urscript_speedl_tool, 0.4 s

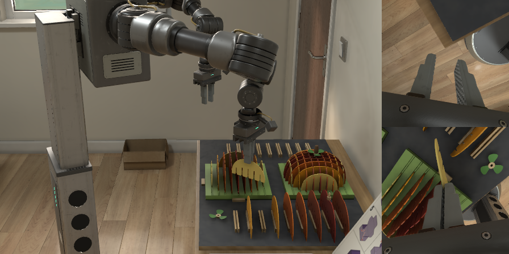R 163 709 1437, 0 100 0, -60 0 -80, 1. L 54 703 1951, 0 100 0, -69 0 -72, 26. Base. Camera 888, -1 39 92, 100 2 0

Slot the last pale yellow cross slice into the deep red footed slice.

speedl(in_tool([-0.060, -0.043, 0.001, 0.02, -0.01, -0.69]), a=5) # right
rq_move(254) # right
speedl(in_tool([0.000, 0.000, 0.000, 0.00, 0.00, 0.00]), a=5) # left
rq_move(194) # left
set_base([0.000, 0.000, 0.000])
